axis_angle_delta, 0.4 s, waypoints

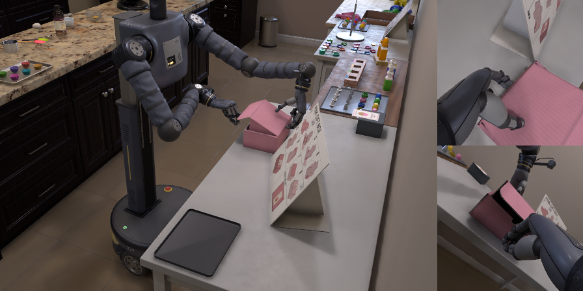R 404 64 49, 55 -4 -83, 83 18 53, 0, tips 15 43 124, 24 51 126, 6 51 125, -10 41 60, -21 40 55. L 609 105 108, -62 -31 -72, -78 37 51, 75, tips 15 -2 125, 24 -91 126, 7 -92 125, -10 -40 66, -21 -39 60. Base. Camera 1166 -1485 964, -41 75 -52, 87 49 3

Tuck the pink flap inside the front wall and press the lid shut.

right position: 0.0 0.0 0.0; rotation: -0.31 0.44 0.84 0.1; thumb: 0.0 0.4 -0.1; index: -0.1 -0.3 -0.1; middle: 0.1 -0.2 -0.1; ring: 0.0 0.0 0.0; little: 0.0 0.0 0.0
left position: -0.7 0.1 -1.7; rotation: 0.07 -1.00 0.04 7.9; gripper: 7.6; thumb: 0.0 0.1 0.0; index: 0.0 -0.1 0.0; middle: 0.0 -0.1 0.0; ring: 0.0 0.0 0.1; little: 0.0 0.0 0.0
base: 0.0 0.0 0.0
